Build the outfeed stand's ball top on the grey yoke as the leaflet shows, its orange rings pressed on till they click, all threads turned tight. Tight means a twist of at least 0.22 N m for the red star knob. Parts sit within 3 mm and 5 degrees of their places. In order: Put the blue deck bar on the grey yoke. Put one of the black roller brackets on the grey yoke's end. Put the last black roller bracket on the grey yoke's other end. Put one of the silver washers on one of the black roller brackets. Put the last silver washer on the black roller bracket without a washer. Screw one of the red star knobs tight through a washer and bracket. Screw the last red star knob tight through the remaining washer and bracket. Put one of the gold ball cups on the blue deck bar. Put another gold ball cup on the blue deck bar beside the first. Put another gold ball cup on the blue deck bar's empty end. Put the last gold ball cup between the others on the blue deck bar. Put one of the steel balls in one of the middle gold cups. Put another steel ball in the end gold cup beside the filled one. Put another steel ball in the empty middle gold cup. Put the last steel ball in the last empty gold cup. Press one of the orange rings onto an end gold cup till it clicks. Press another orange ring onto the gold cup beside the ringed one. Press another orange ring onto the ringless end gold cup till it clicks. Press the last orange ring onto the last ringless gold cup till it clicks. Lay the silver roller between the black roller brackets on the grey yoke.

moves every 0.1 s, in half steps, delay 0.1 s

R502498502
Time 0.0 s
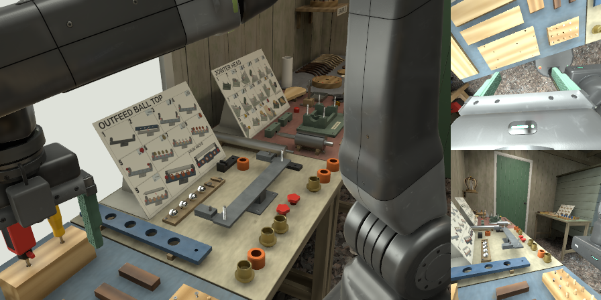C526 R446575329500600500570500571110e531483344

B500497500
B501489500
B502478500
R505498505 B503466500
B504456500
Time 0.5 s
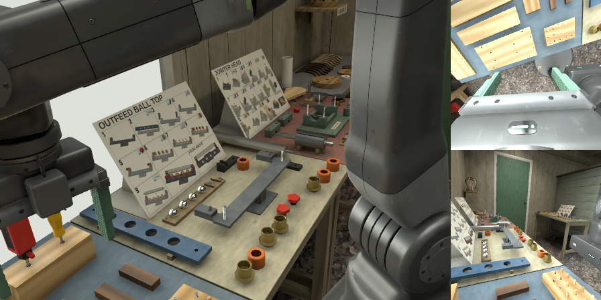C526 R450575334500600500570500571110e534483348

B504449500
B505443500
B505438500
B505435499
B505434499
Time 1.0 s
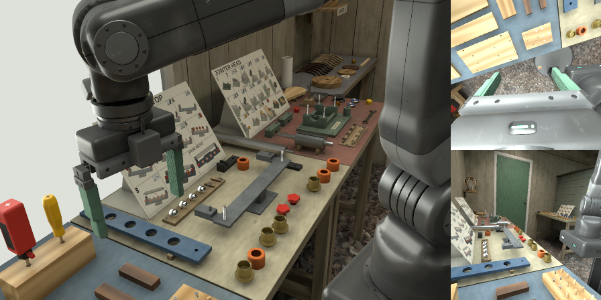C526 R470575358500600500570500571110e553483370

B506436500
B506439500
B505444500
B504451500
B503459500
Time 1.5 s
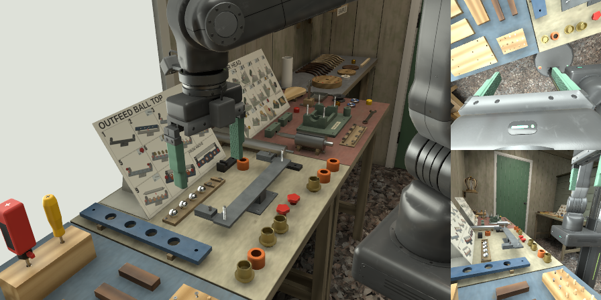C526 R491575384500600500571500571110e574484396

B502469500
B502480500
B501491500
hold
hold
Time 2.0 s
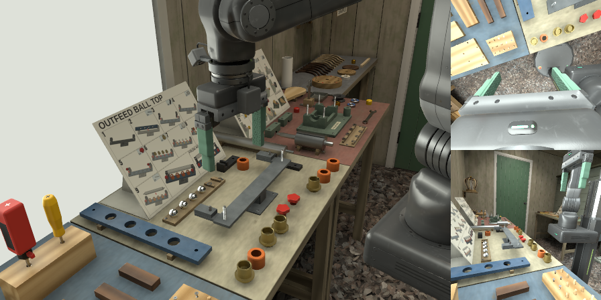C526 R499575393500600500571500571110e584483407

hold
hold
R489510516500498500474
R469522533500496500500
R452534547500496500500
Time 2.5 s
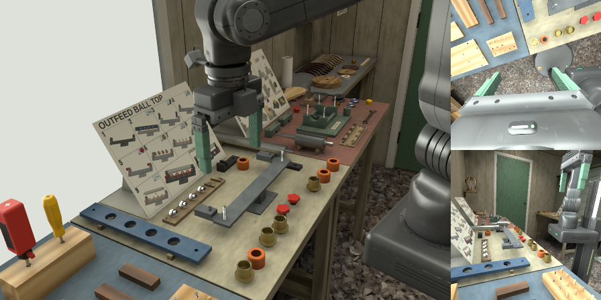C526 R497577395500600500570500572110e583484407

R441540558500494500500
R436544563500492502500
R434546562500492502500
R436546563500494500500
R436546565502494502500
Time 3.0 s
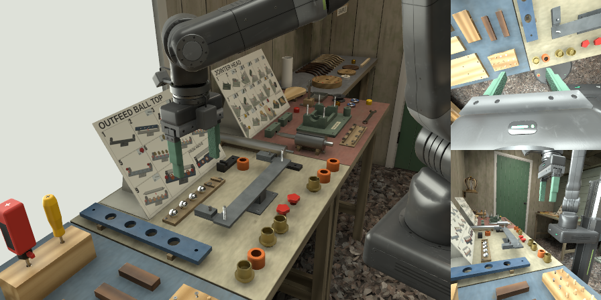C526 R480589410501600500565500576084e565490408

R436544565502492502500
R436544563500492502500
R434546562500492500500
R434546562502492500500
R437548561502494502500
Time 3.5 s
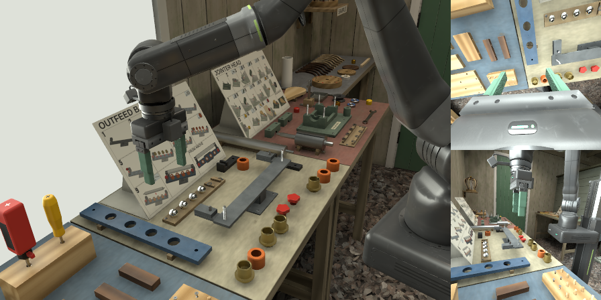C526 R461602428501600500559500580084e545501414

R441550560500494502500
R446556554500494502500
R452562547500494502500
R459566541502494502500
R464570536
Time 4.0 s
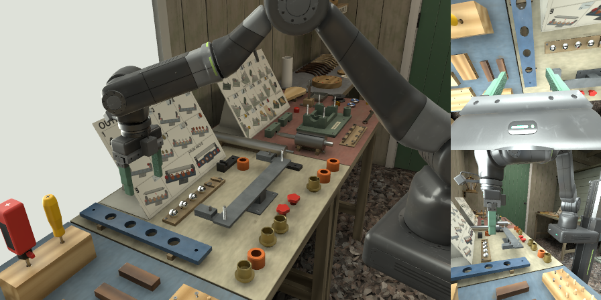C526 R445618442500600499555500584084e527517421

R472576527500498500500
R479578522500498500500
R487578516500498502500
R492574509
R495562505
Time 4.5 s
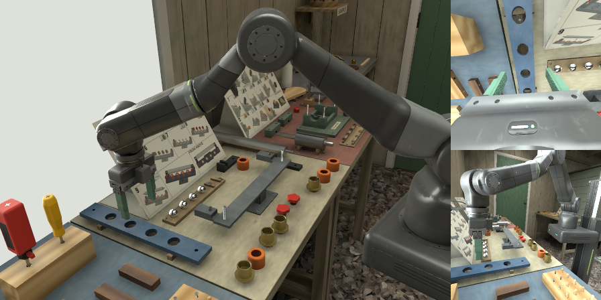C526 R439640449500600499553500585084e516533425

R500546502
R502524500
hold
hold
hold
hold
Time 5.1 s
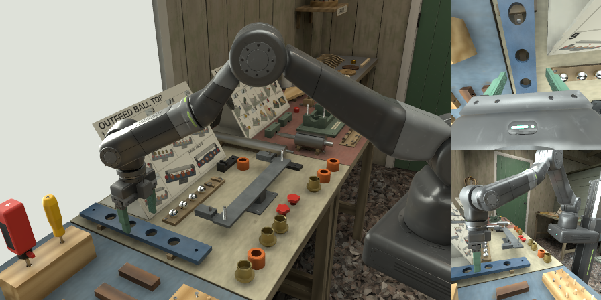C526 R438648449500600500553500585084e513540426

hold
R504496499
hold
R504496499
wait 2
R501514496500498500500
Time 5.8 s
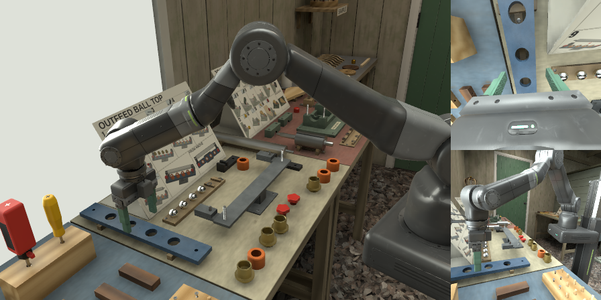C526 R438648449500600500553500585084e513539426

R499530494
R499538494
R500532498500500500463
R502520500
hold
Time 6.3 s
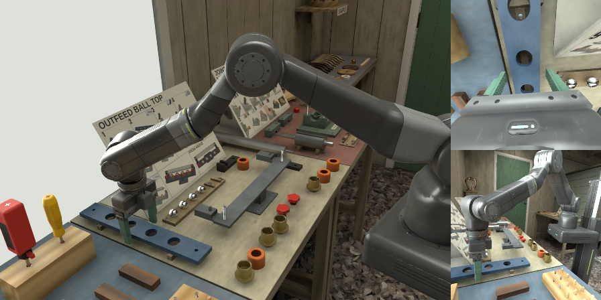C526 R438656448501600499552500585084e510544425

hold
hold
hold
R502494500
R502478500
R504458501
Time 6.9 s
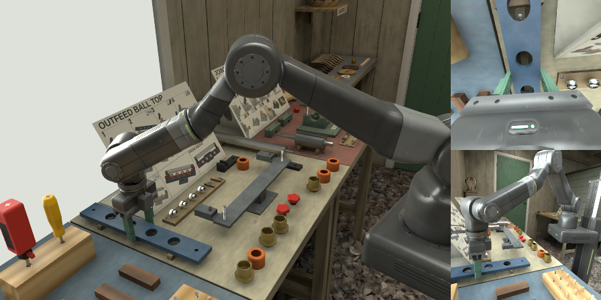C526 R438656448501600499552500585058e510544425

R504436499
R507420497
R518416491502498502500
R531422486502494502500
R552444476500490500500
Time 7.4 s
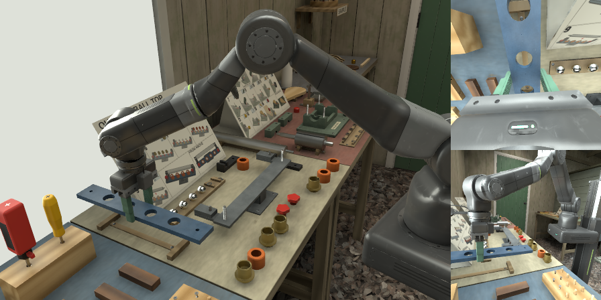C526 R440639447499600500551500586058e516534424

R567464471500488500500
R586480470500480500500
R597486475498472498500
R600492488498466498500
R595492503500460498500
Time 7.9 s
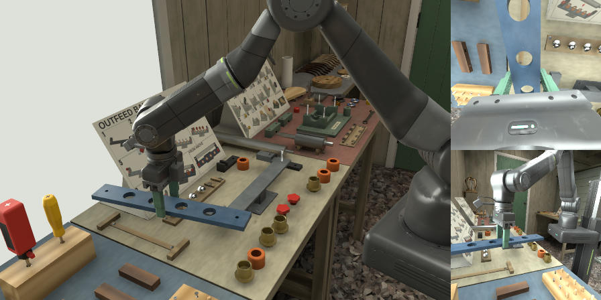C526 R461633440499600500532500595058e529516421

R587494515500458498500
R577494524500458498500
R569494530500458498500
R566494536500458500500
R563494541500458500500
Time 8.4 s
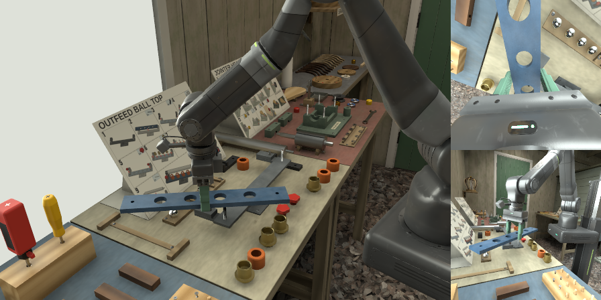C526 R482632446500600500490500600058e540505423

R562494545500458498500
R560494549500458498500
R559496553500458498500
R557494560502458498500
R556494564502458498500
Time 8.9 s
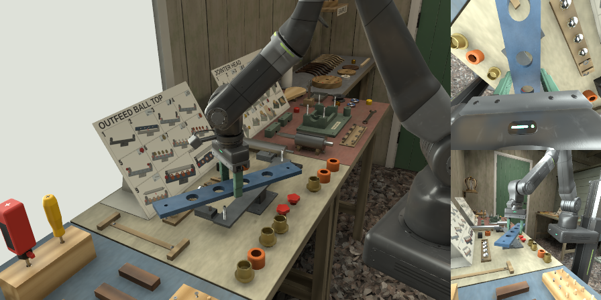C526 R498633459500600500450500587058e547501430

R556494568500458498500
R552496574502458498500
R547496571502462498500
R541498561502468498500
R530504545502478500500
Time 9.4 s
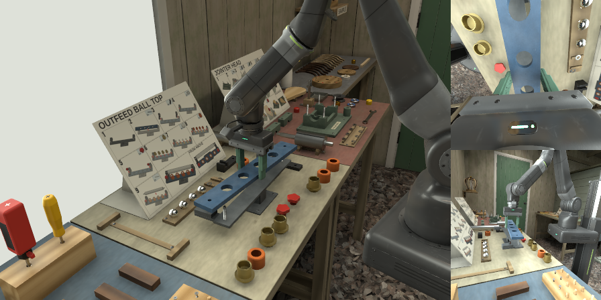C526 R512633478501600501420500560058e552499440

R521508529502486500500
R510504512
R504498503500498500500
hold
hold
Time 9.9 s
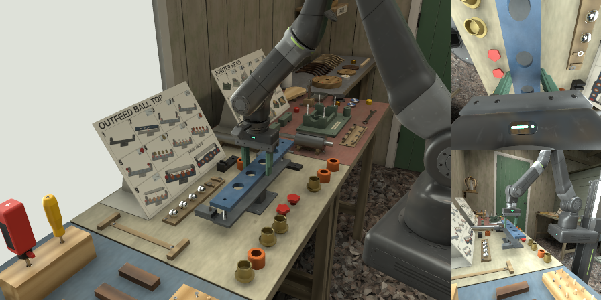C526 R515635484501600502414500552058e553500445

hold
hold
hold
R500496498
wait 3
R502500500
R500504500
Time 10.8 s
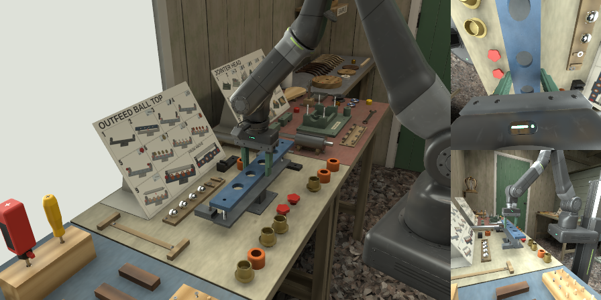C526 R515635484501600502414500552058e552501445

R500506500
R502508498
R502512498
R502514498
R502508498
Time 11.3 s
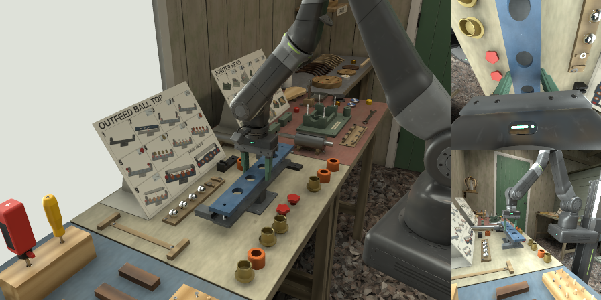C526 R515639484501600502414500552058e550502446

hold
hold
R502504500
R502514500
R502518500498500500500
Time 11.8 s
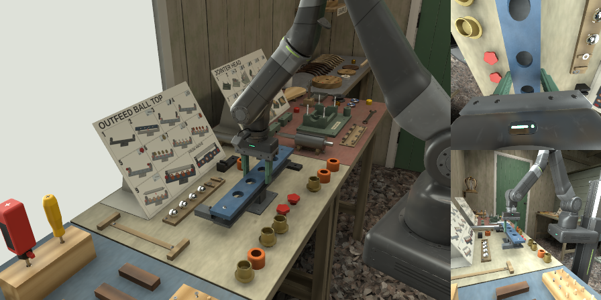C526 R515642484501600502414500552058e549504447

R502516498
R500516498
R500518498500500502514
R502512498
hold
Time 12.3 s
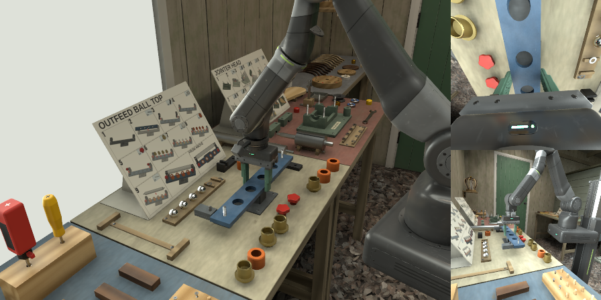C526 R515647484501600501414500552058e545508449

hold
hold
hold
R502494500
R502476500
R502458502
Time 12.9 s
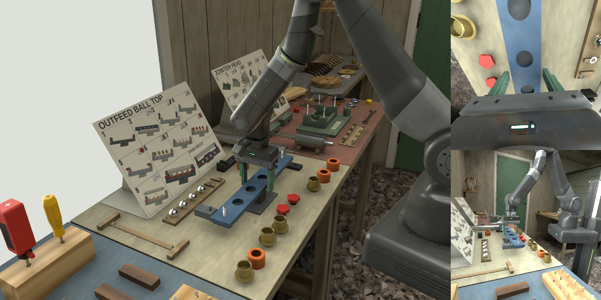C526 R515647484501600501414500552072e545508449

R500454512
R494458527498500500466
R489472555
R482486580
R479498594
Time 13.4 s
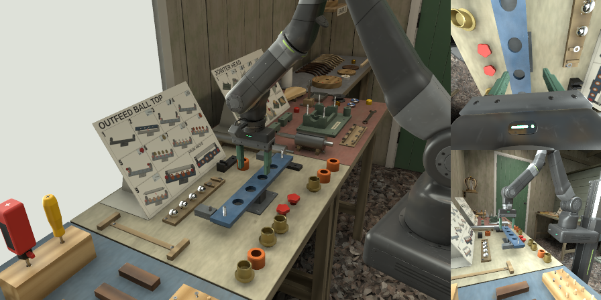C526 R513637493501600500414501552071e550504450

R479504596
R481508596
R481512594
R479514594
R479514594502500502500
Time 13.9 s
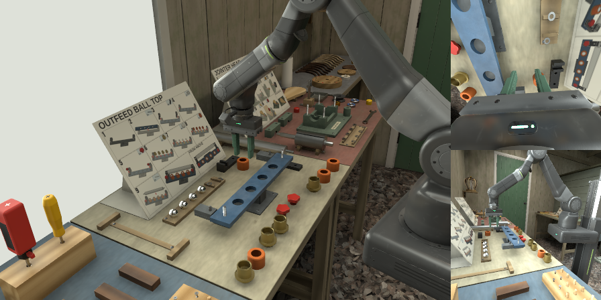C526 R506639519501600499414501552038e547514465

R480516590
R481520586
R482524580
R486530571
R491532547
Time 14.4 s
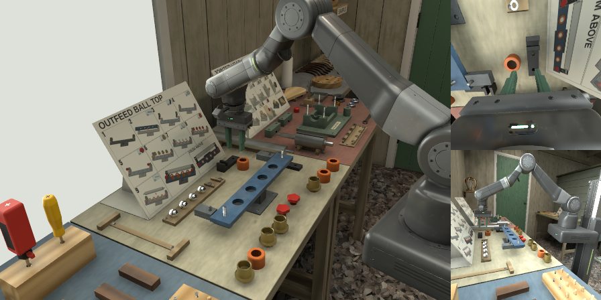C526 R501645543500600499414500552038e543530479

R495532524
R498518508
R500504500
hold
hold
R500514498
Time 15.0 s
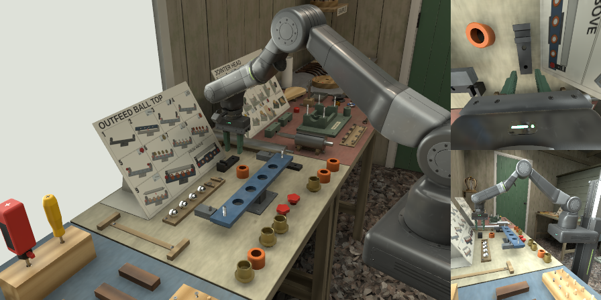C526 R499651548500600500414500552038e541539484

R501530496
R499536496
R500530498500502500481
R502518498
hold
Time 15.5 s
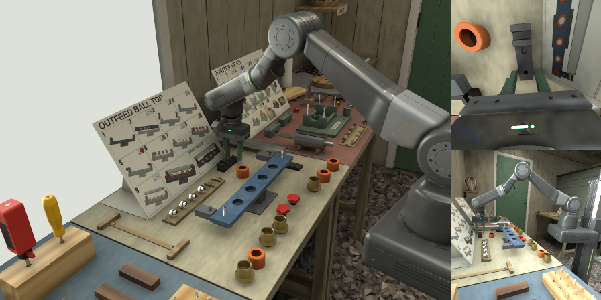C526 R499658548500600500415500552038e539543486

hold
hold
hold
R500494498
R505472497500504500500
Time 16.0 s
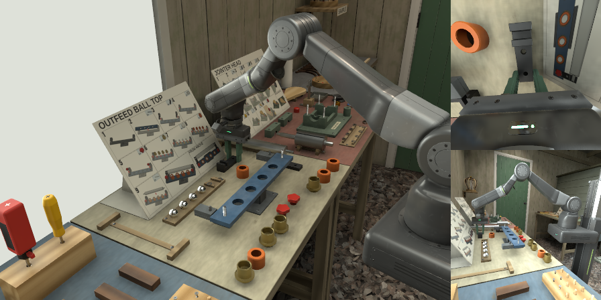C526 R499659548500600500415500553029e539543486

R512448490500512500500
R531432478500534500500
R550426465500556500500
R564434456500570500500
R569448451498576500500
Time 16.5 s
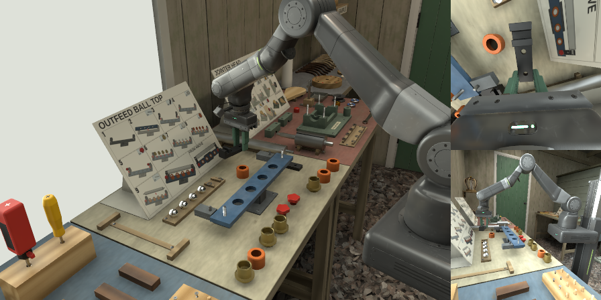C526 R507643542500600500436499577029e545530481

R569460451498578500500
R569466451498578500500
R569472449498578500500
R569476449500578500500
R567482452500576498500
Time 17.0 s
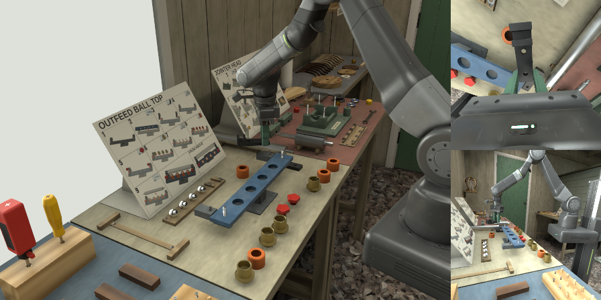C526 R526634529499600500505500600029e557511472

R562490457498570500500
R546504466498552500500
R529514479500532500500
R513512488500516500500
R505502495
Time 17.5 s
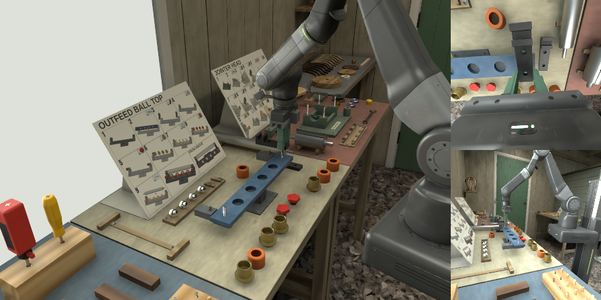C526 R539634521500600500551500586029e564504467

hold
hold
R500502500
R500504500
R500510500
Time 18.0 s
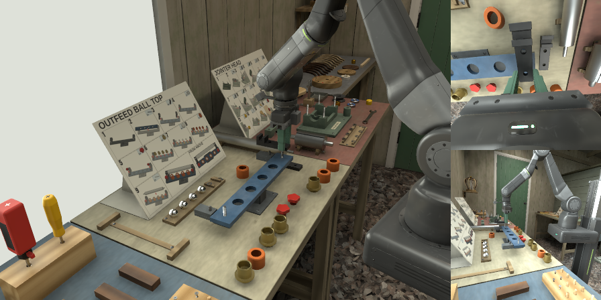C526 R539635520500600500552501585029e564504467

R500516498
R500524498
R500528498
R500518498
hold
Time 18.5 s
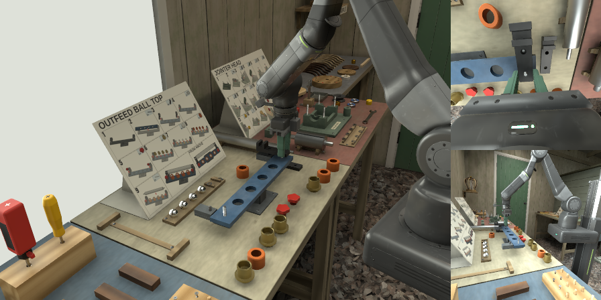C526 R539641520500600499552501585029e562507470

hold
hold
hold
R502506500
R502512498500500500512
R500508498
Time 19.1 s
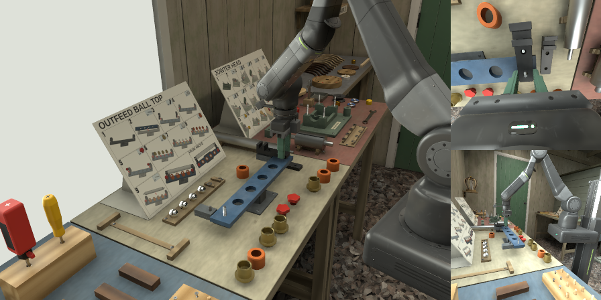C526 R539642520500600499552501585029e561508471

R500502498
hold
R500496498
R500478500
R502458502502500502494
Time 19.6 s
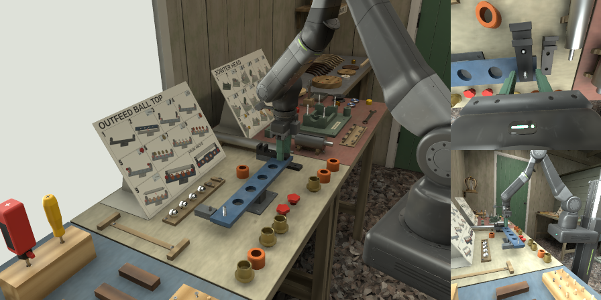C526 R539642520500600499552501585041e561509471

R504444511505502507500
R505442524509502514500
R508464542514504523500
R509494555519504528500
R509526555519504528500
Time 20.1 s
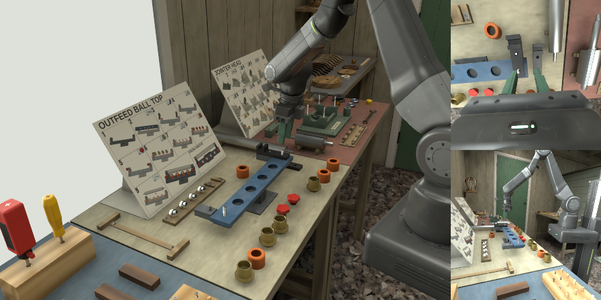C526 R540631528486599508554501584035e569502467

R507550544516504524500
R507564528511504515500
R504564513507502507500
R502554502
R500538498
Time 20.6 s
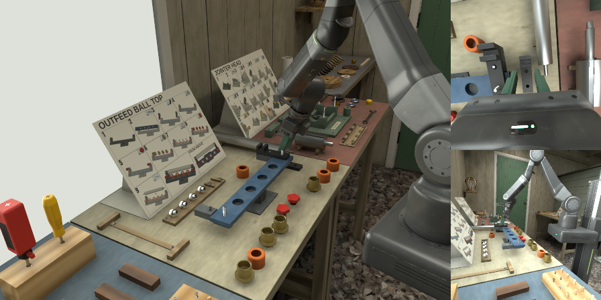C526 R541646537472594519556500583035e569509478

R501520496
hold
hold
hold
hold
R500514498
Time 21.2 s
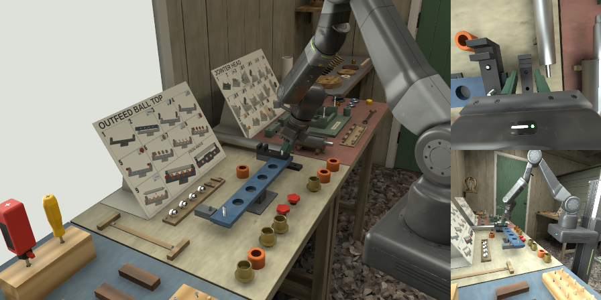C526 R541650536472594519556500583035e567513482

R500530498
R500536500
R500530498
R500516498
R500504498
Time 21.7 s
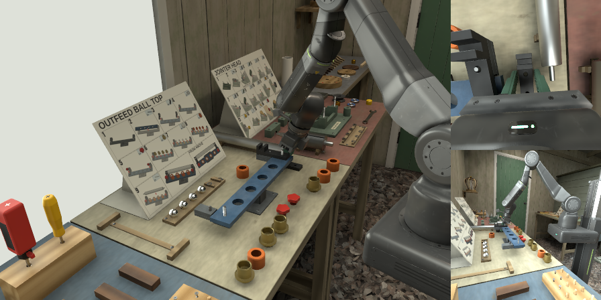C526 R541657536472594519556500583035e565517485

R500500498502500500484
hold
R501500496500500500500
hold
hold
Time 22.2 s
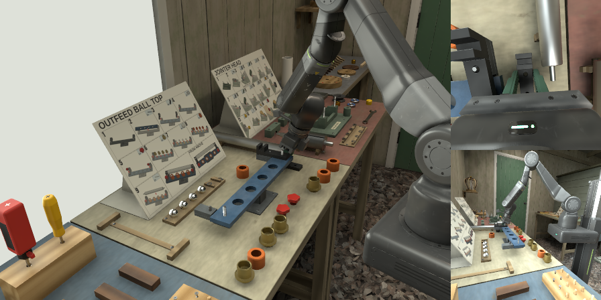C526 R541658537471594519556501583029e565518486

hold
R500494498
R500476498
R500452498
R499426496
R496408491
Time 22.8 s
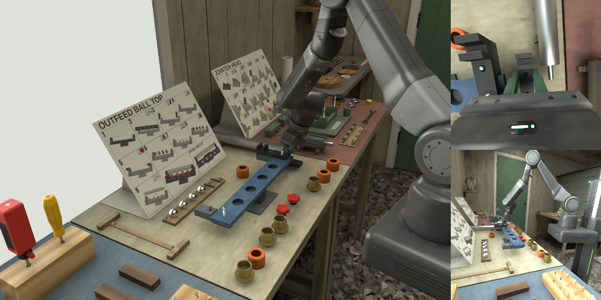C526 R541653536472594519556500583029e567514483

R487402481
R480406467
R467420451
R457436438
R450456427500498500500
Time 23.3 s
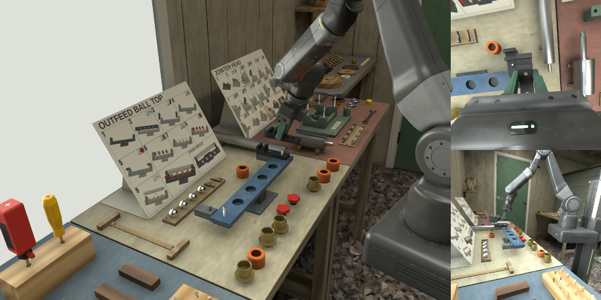C526 R536628529472594519556500583029e572499465

R445472420
R443486417500498502500
R442496415
R442502413
R444504413500498500500
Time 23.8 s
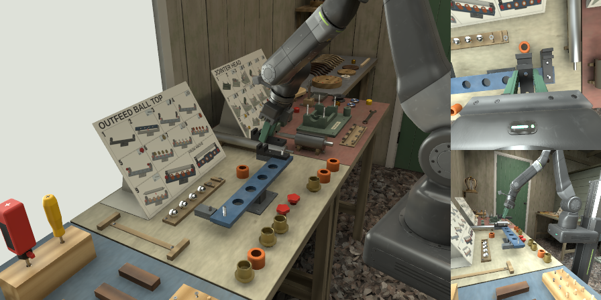C526 R521622508471594519555500584029e569493449

R444502415
R444502415500498502500
R444502415
R444502415498498500500
R444504415498498500500
